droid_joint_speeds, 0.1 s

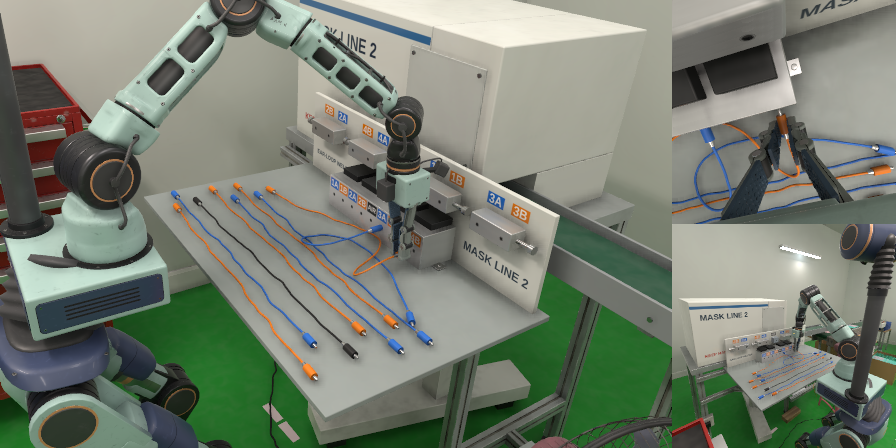R joints -11 44 -40 94 37 51 -43, 565 -148 52, 9 0 -100, 2 -100 0, 12. Torso joints 294. Base. Camera -151 -991 696, 48 73 -48, 85 -53 5

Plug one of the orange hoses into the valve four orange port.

[0.10, 0.05, 0.08, -0.11, 0.08, 0.00, -0.05, 1.00, 0.000, 0.000, 0.000, 0.00]
